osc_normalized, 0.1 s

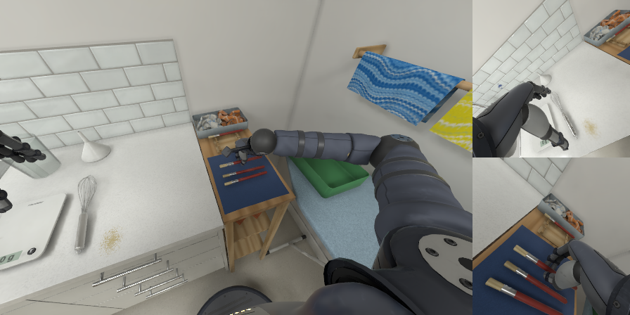R 545 -204 958, 7 0 -100, 100 -1 7, 7, tips 15 35 124, 24 57 125, 6 57 126, -10 43 56, -22 42 51. L 434 278 1201, 0 0 -100, -100 0 0, 96, tips 15 12 123, 21 -106 124, 4 -106 125, -13 -107 122, -28 -104 102. Base. Head -20 46. Camera 126 -27 1441, 66 -24 -72, -34 -94 0

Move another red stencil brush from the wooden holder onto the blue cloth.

[-0.063, 0.002, -0.001, 0.004, 0.022, -0.001, 1.00, 0.000, 0.000, 0.000, 0.000, 0.000, 0.000, 0.000, 0.000, 0.000, 0.000, 0.000, 0.000, 0.000, 0.000, 0.000, 0.000, 0.000, 0.000, 0.000, 0.000, 0.000, -1.00, 0.000, 0.000, 0.000, 0.000, 0.000, 0.000, 0.000, 0.000, 0.000, 0.000, 0.000, 0.000, 0.000, 0.000, 0.000, 0.000, 0.000, 0.000, 0.000, 0.000]
